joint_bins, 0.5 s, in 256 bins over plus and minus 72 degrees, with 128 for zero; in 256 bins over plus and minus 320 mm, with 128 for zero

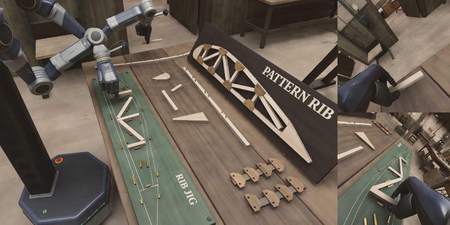R joints -77 33 54 96 -68 -109 76, 404 -98 57, 0 0 -100, 26 -97 0, 2, tips 15 34 124, 16 57 125, 7 45 63, -10 42 56, -22 41 51. L joints 1 52 9 58 -46 -108 83, 567 367 90, 0 0 -100, 24 -97 0, 2, tips 15 -34 124, 16 -57 125, 6 -45 63, -10 -42 56, -22 -42 51. Torso joints 624. Base. Camera 532 -1007 659, 8 78 -62, 99 -12 -2

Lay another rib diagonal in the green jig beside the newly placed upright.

122 130 139 124 125 133 134 0 128 128 128 128 128 128 128 128 128 128 128 128 128 128 128 128 128 128 128 128 128 128 0 128 128 128 128 128 128 128 128 128 128 127 128 128 128 128 128 128 128 128
